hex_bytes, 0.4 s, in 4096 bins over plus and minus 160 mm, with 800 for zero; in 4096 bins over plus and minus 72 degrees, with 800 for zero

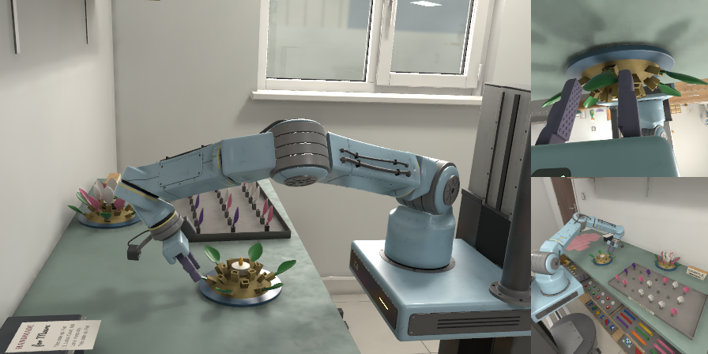R -125 461 971, 53 84 8, -17 2 98, 41. Base. Camera 508, 1 27 96, 100 -4 0

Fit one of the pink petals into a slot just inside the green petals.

7EF87F5D57FE8057F16FE800800800
